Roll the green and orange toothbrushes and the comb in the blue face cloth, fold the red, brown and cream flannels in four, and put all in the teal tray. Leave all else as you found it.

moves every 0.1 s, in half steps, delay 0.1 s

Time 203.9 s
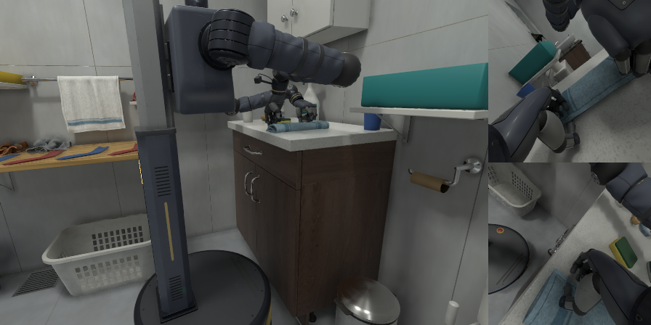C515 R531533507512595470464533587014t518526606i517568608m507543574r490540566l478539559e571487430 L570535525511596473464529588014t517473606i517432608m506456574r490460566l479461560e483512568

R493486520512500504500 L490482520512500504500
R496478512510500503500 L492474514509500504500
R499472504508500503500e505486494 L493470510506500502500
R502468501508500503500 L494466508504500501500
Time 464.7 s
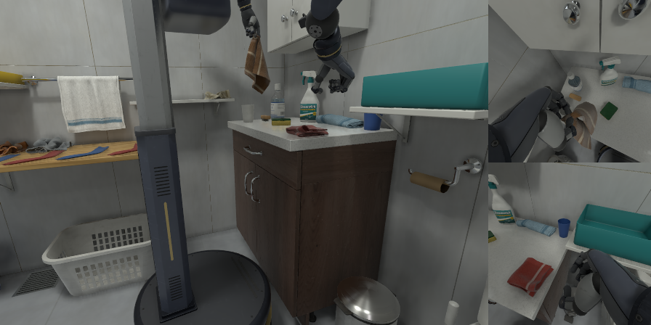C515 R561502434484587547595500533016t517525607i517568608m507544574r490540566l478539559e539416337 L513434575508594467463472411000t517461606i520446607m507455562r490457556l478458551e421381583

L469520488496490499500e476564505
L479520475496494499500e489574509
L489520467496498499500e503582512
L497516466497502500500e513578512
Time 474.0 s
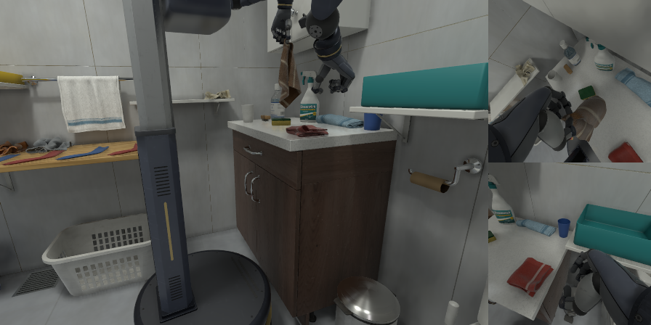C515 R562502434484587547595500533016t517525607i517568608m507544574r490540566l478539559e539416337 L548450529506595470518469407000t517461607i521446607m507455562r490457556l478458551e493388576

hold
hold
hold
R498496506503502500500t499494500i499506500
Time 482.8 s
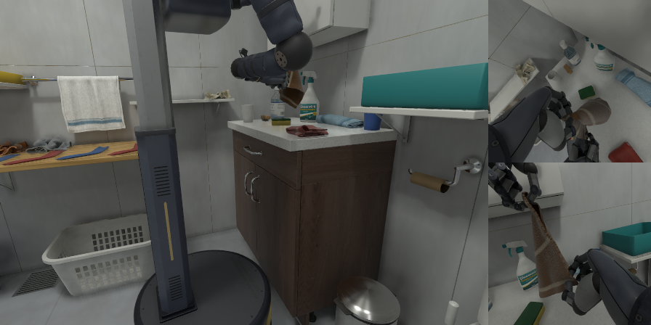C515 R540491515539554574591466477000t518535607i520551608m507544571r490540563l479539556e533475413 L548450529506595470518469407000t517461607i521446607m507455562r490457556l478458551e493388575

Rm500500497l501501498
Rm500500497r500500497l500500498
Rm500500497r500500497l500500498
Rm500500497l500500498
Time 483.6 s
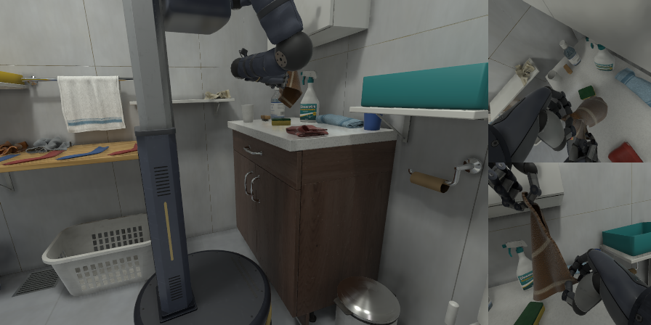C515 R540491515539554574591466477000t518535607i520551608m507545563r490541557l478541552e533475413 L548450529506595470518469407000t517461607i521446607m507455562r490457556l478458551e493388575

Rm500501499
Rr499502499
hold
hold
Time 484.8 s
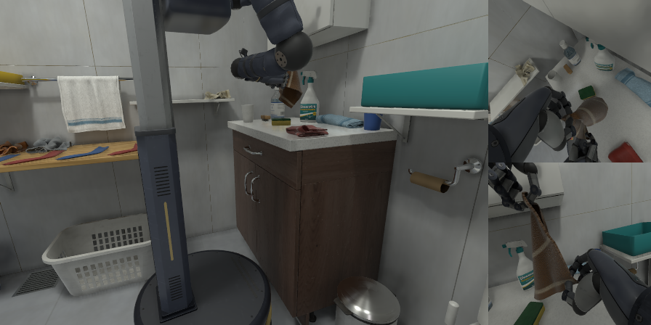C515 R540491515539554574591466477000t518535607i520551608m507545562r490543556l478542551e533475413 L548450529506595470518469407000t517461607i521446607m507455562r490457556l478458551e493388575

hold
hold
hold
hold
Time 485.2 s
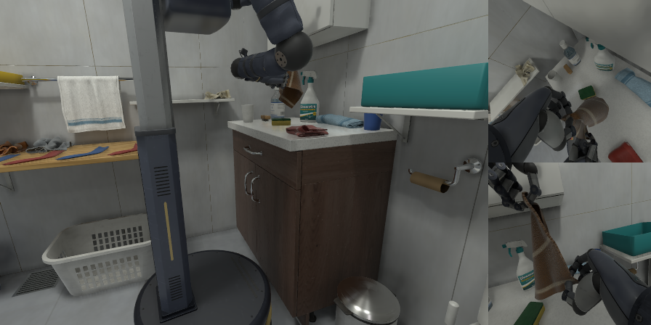C515 R540491515539554574591466477000t518535607i520551608m507545562r490543556l478542551e533475413 L548450529506595470518469407000t517461607i521446607m507455562r490457556l478458551e493388575

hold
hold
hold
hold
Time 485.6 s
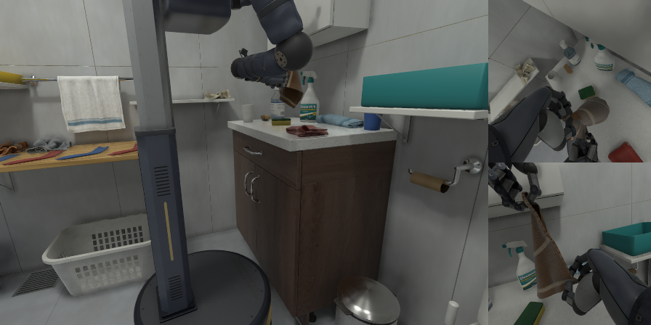C515 R540491515539554574591466477000t518535607i520551608m507545562r490543556l478542551e533475413 L548450529506595470518469407000t517461607i521446607m507455562r490457556l478458551e493388575

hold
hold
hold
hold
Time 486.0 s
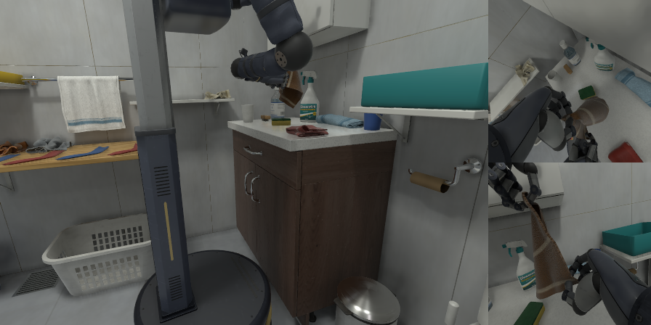C515 R540491515539554574591466477000t518535607i520551608m507545562r490543556l478542551e533475413 L548450529506595470518469407000t517461607i521446607m507455562r490457556l478458551e493388575

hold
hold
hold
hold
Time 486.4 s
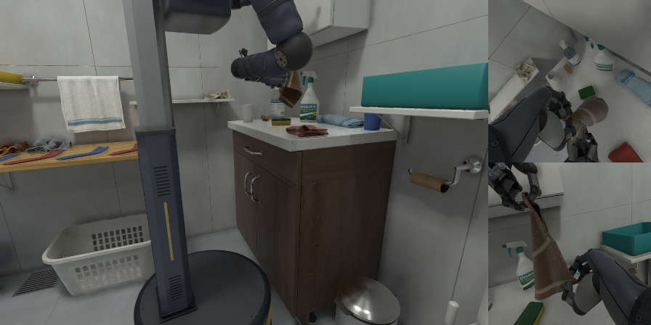C515 R540491515539554574591466477000t518535607i520551608m507545562r490543556l478542551e533475413 L548450529506595470518469407000t517461607i521446607m507455562r490457556l478458551e493388575

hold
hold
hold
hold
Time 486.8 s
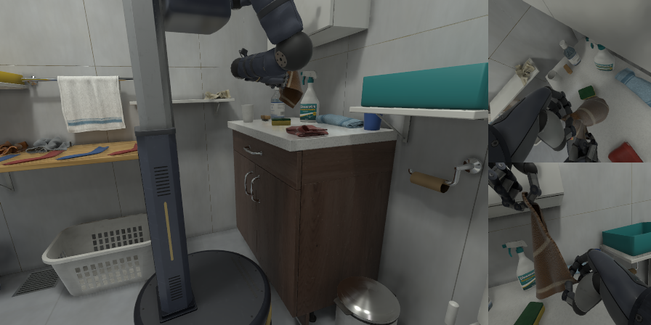C515 R540491515539554574591466477000t518535607i520551608m507545562r490543556l478542551e533475413 L548450529506595470518469407000t517461607i521446607m507455562r490457556l478458551e493388575

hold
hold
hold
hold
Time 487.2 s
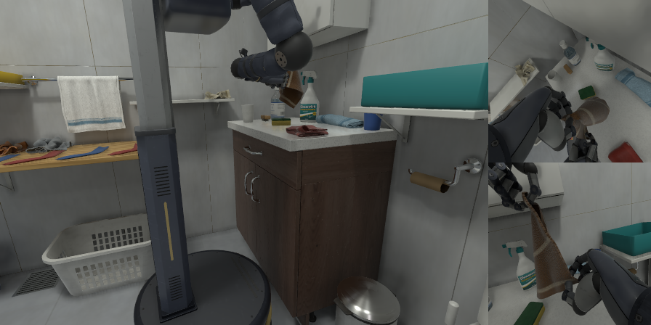C515 R540491515539554574591466477000t518535607i520551608m507545562r490543556l478542551e533475413 L548450529506595470518469407000t517461607i521446607m507455562r490457556l478458551e493388575

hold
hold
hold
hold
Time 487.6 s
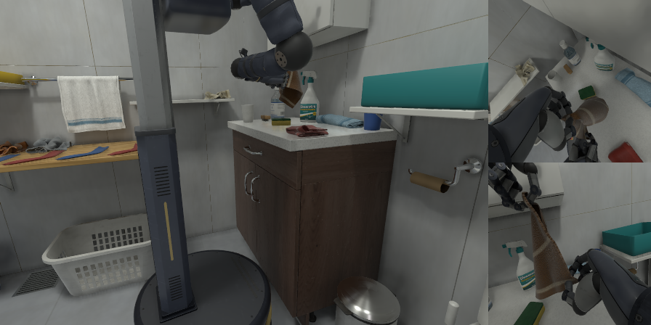C515 R540491515539554574591466477000t518535607i520551608m507545562r490543556l478542551e533475413 L548450529506595470518469407000t517461607i521446607m507455562r490457556l478458551e493388575

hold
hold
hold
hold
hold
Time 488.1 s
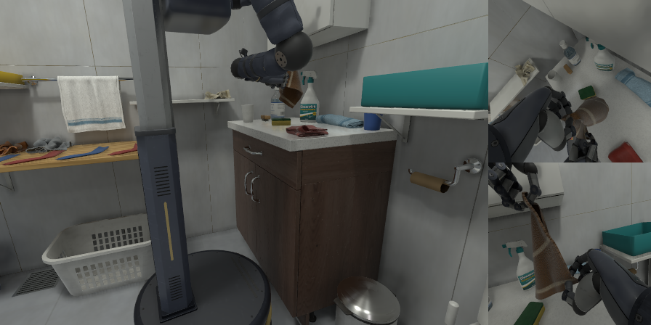C515 R540491515539554574591466477000t518535607i520551608m507545562r490543556l478542551e533475413 L548450529506595470518469407000t517461607i521446607m507455562r490457556l478458551e493388575

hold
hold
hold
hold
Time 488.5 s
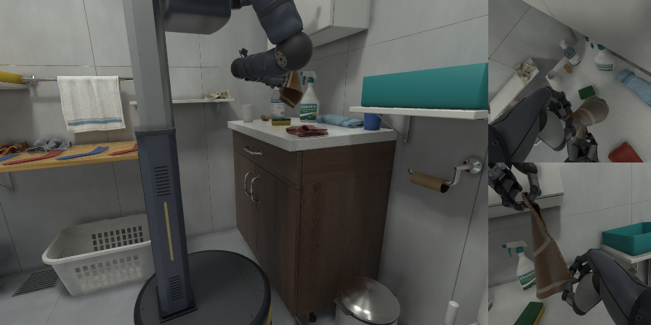C515 R540491515539554574591466477000t518535607i520551608m507545562r490543556l478542551e533475413 L548450529506595470518469407000t517461607i521446607m507455562r490457556l478458551e493388575

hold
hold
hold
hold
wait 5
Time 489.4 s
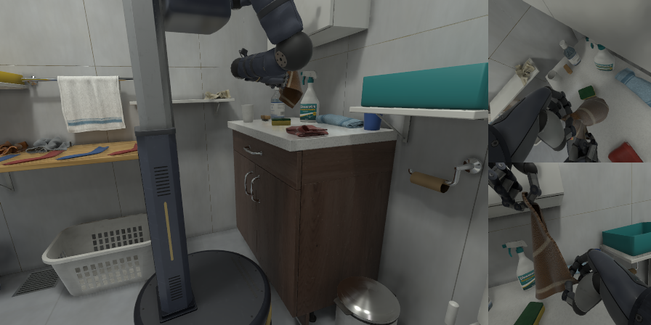C515 R540491515539554574591466477000t518535607i520551608m507545562r490543556l478542551e533475413 L548450529506595470518469407000t517461607i521446607m507455562r490457556l478458551e493388575

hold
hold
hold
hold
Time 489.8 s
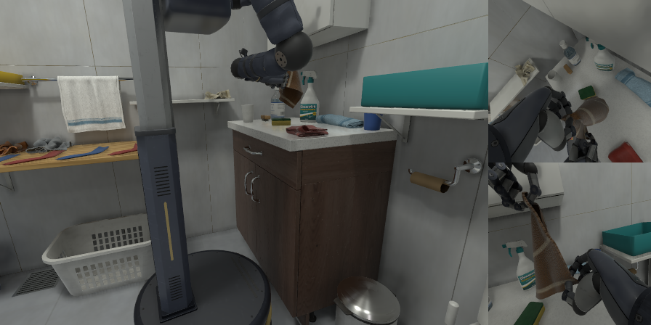C515 R540491515539554574591466477000t518535607i520551608m507545562r490543556l478542551e533475413 L548450529506595470518469407000t517461607i521446607m507455562r490457556l478458551e493388575

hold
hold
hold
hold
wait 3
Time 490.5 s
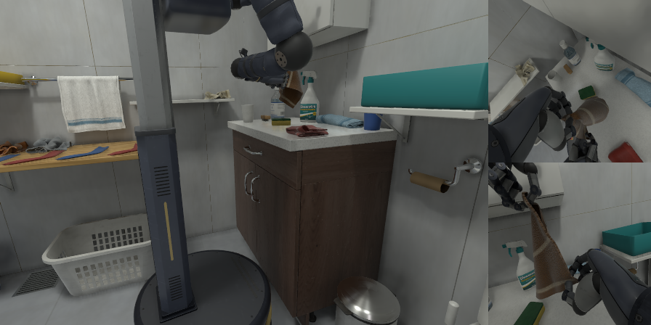C515 R540491515539554574591466477000t518535607i520551608m507545562r490543556l478542551e533475413 L548450529506595470518469407000t517461607i521446607m507455562r490457556l478458551e493388575

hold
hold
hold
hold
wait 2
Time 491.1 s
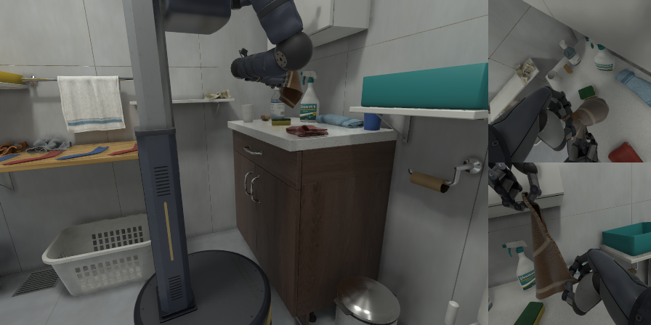C515 R540491515539554574591466477000t518535607i520551608m507545562r490543556l478542551e533475413 L548450529506595470518469407000t517461607i521446607m507455562r490457556l478458551e493388575

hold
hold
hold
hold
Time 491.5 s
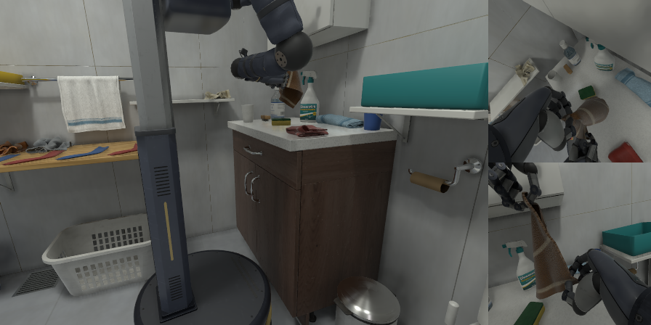C515 R540491515539554574591466477000t518535607i520551608m507545562r490543556l478542551e533475413 L548450529506595470518469407000t517461607i521446607m507455562r490457556l478458551e493388575

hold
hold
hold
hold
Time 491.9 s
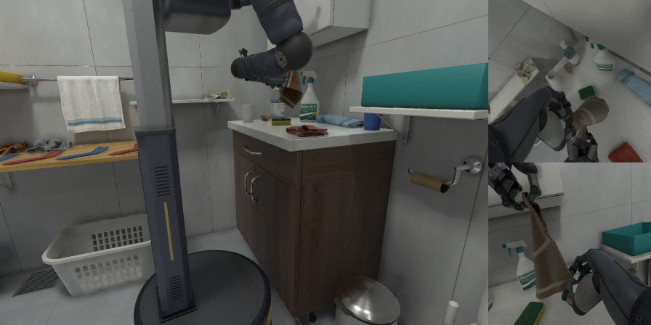C515 R540491515539554574591466477000t518535607i520551608m507545562r490543556l478542551e533475413 L548450529506595470518469407000t517461607i521446607m507455562r490457556l478458551e493388575

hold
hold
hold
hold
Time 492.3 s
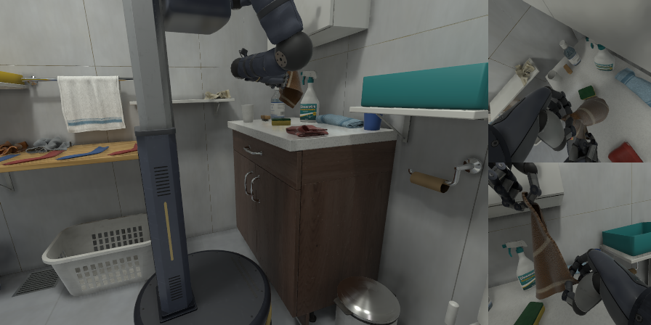C515 R540491515539554574591466477000t518535607i520551608m507545562r490543556l478542551e533475413 L548450529506595470518469407000t517461607i521446607m507455562r490457556l478458551e493388575

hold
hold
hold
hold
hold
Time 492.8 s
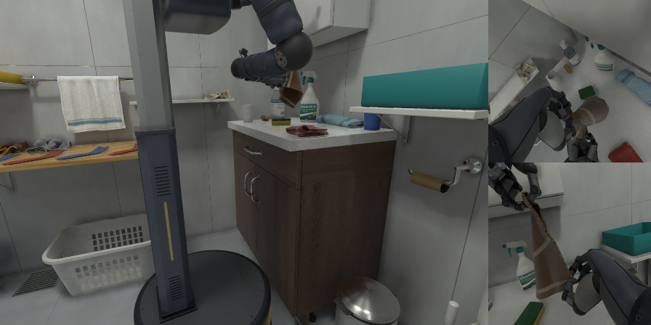C515 R540491515539554574591466477000t518535607i520551608m507545562r490543556l478542551e533475413 L548450529506595470518469407000t517461607i521446607m507455562r490457556l478458551e493388575

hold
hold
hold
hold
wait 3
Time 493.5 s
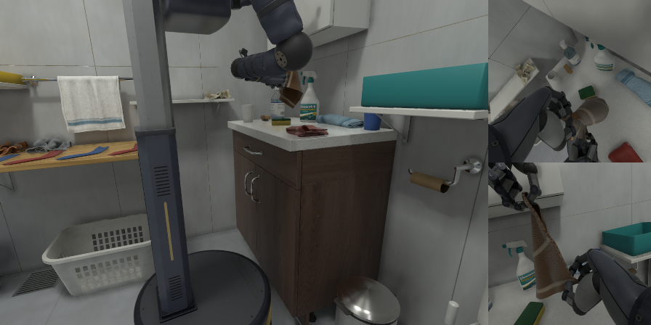C515 R540491515539554574591466477000t518535607i520551608m507545562r490543556l478542551e533475413 L548450529506595470518469407000t517461607i521446607m507455562r490457556l478458551e493388575

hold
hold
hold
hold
